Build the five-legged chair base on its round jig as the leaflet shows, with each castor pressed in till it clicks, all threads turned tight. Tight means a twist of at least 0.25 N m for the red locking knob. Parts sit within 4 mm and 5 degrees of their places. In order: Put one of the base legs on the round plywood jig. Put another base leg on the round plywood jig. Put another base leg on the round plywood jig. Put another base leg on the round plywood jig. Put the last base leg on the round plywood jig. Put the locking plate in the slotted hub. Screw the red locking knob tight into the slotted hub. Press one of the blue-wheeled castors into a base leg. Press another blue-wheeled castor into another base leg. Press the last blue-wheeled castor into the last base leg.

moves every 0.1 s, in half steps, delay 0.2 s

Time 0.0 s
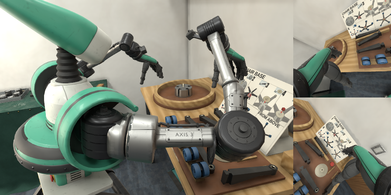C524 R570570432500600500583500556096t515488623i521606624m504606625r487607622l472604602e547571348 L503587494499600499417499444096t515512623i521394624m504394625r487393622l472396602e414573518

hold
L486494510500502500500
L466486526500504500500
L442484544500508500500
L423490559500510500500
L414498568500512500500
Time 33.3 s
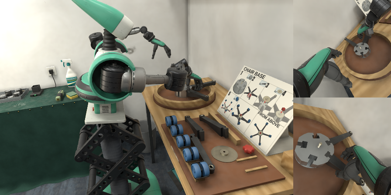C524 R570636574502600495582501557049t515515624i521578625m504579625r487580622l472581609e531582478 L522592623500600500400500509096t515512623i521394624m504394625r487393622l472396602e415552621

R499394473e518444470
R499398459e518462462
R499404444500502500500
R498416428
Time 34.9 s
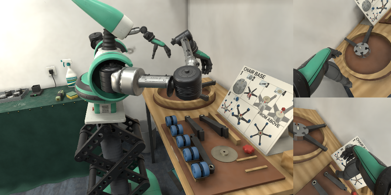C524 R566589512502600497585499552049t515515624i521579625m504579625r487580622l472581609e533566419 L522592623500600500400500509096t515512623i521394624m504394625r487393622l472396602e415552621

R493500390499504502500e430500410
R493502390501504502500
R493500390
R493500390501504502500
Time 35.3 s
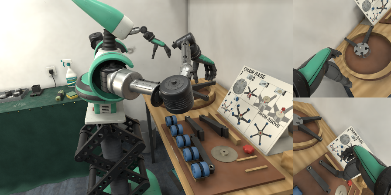C524 R564589489502600498587499549049t515515624i521579625m504579625r487580622l472581609e520567398 L522592623500600500400500509096t515512623i521394624m504394625r487393622l472396602e415552621

R493500390
R494500391501504502500
R494500391
R494500391501504502500
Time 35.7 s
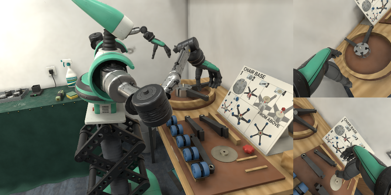C524 R563589465502600499588499547049t515515624i521579625m504579625r487580622l472581609e500566383 L522592622500600500400500509096t515512623i521394624m504394625r487393622l472396602e415552621

R493498390
R493498390501504502500
R494500391501504502500
R494500393e432494496
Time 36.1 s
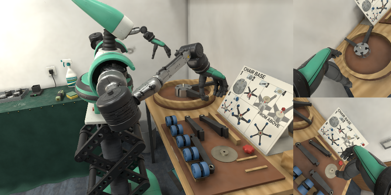C524 R561589442501600499589499545049t515515624i521579625m504579625r487580622l472581609e478561375 L522592623500600500400500509096t515512623i521394624m504394625r487393622l472396602e415552621

R494500398500504500500
R496504414
R497512438
R499514467
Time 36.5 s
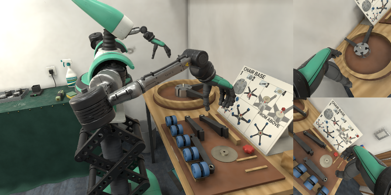C524 R560589419501600500590499543049t515515624i521579625m504579625r487580622l472581609e463559374 L522592623500600500400500509096t515512623i521394624m504394625r487393622l472396602e415552621

R499512488501502502500
R499508498
R500502500500500500500
hold
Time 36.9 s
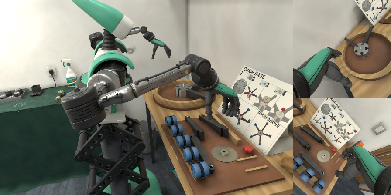C524 R559592411500600500591500542049t515515624i521579625m504579625r487580622l472581609e459559375 L522592622500600500400500509096t515512623i521394624m504394625r487393622l472396602e415552621

hold
hold
L508508469t500495501i500505501m500506500r500506500l500504502
L515516435498498501500t500489501i500511501m500511500r500511500l500508504
L522524409496496499500t500489501i500513501m500512500r500512500l500507504
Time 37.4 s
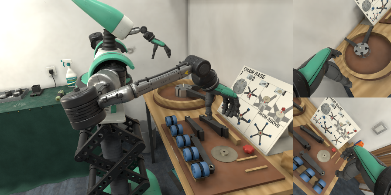C524 R559592411500600500591500542049t515515624i521579625m504579625r487580622l472581609e459559375 L522592623500600500400500509096t515512623i521394624m504394625r487393622l472396602e415552621

L522526396496496499500t500488500i500512500m500512500r500512500l500505502
L524528389496496499500t500488500i500511500m500512500r500512500l501506503
L525528391496496499500t500488500i500511500m500512500r500512500l501508503
L525530393496496499500t500495500i500501500m500501500r500506500l500510502
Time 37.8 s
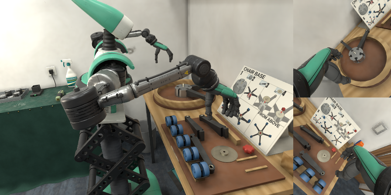C524 R559592411500600500591500542049t515515624i521579625m504579625r487580622l472581609e459559375 L526597605500600498400500507076t515499624i521409626m504408625r488407622l472404606e418552623

R500500500 L525530391496496499500t501481498i500508499m500504499r500505500l500510501
L525528391496496499500t500498500i500504500m500504500l500503500
L525528391496496499500t499500500i500503500l500502500
L525528391496496499500
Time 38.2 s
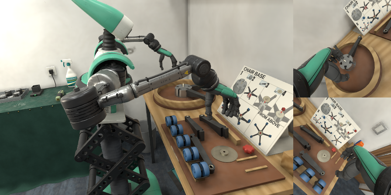C524 R559592411500600500591500542049t515515624i521579625m504579625r487580622l472581609e459559375 L531603582500600495400501504053t515485624i521418625m504416625r488418622l473416609e432557628

L525528391498496499500l500502500e628578490
L525528391498494499500t500501500
L525528391498496499500
L522528390496496499500
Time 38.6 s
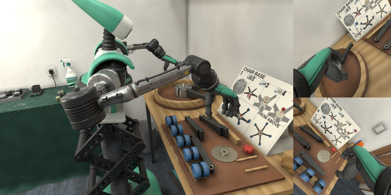C524 R559592411500600500591500542049t515515624i521579625m504579625r487580622l472581609e459559375 L536609559501600493400501500049t515485624i521421625m504421625r488420622l473418609e457573629

L522528390496496499500
L525528391496496499500e603546423
L525528391496496499500e593536417
L523528391e583532412
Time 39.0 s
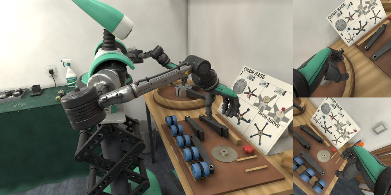C524 R559592411500600500591500542049t515515624i521579625m504579625r487580622l472581609e459559375 L541615536502599490400501497050t515485624i521421625m504421625r488420622l473419609e482588617

L523528391498496499500e571530407
L523528391496496499500e560524404
L523528391496496499500e552520404
L523530391496496499500e543518402
